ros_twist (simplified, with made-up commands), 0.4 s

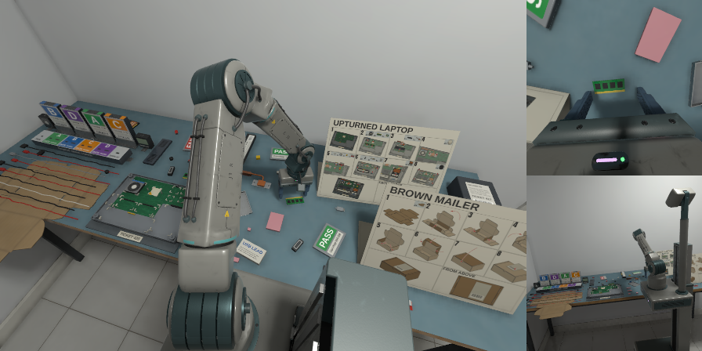R -15 -483 44, 0 0 -100, 92 39 1, 82. Base. Head -74 49. Camera -56 74 772, 18 -64 -75, -96 -27 0

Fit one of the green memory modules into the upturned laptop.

twist: {linear: {x: -0.025, y: -0.006, z: -0.018}, angular: {x: 0.00, y: 0.01, z: 0.02}}
gripper: {position: 0.082}
cmd_vel: {linear: {x: 0.000, y: 0.000}, angular: {z: 0.000}}
head: {pan: 0.00, tilt: 0.00}
